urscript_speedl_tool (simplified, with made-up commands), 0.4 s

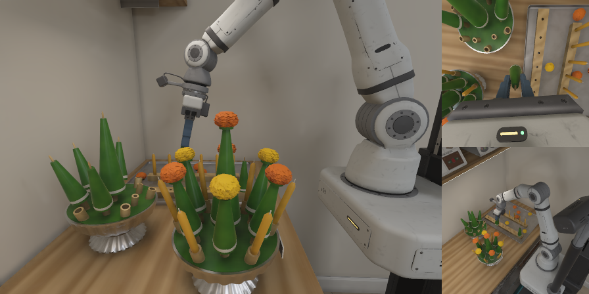R -96 146 595, -20 97 -9, -12 7 99, 21. Base. Camera 1156, 0 26 96, 100 0 0

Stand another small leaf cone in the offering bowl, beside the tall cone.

speedl(in_tool([0.188, -0.100, -0.018, 0.14, 0.18, -0.15]), a=5)
rq_move(208)
set_base([0.000, 0.000, 0.000])
